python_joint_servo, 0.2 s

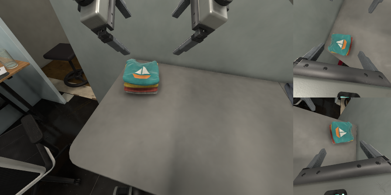R joints 86 40 -56 111 -101 87 -28, 480 -86 1121, 49 40 -77, 85 -1 53, 108. L joints 102 40 -75 110 -94 74 -24, 481 59 1120, 48 -41 -77, -85 0 -53, 108. Torso joints 384. Base. Head 0 49. Camera 118 0 1254, 66 0 -75, 0 -100 0
right.servo_j([1.509, 0.697, -0.977, 1.944, -1.759, 1.510, -0.486])
right.gripper.move(0.108)
left.servo_j([1.772, 0.705, -1.316, 1.917, -1.644, 1.288, -0.427])
left.gripper.move(0.108)
torso.move(0.384)
base.move(0.000, 0.000, 0.000)
head.move(0.001, 0.851)

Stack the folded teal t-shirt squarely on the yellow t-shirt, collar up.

finish()
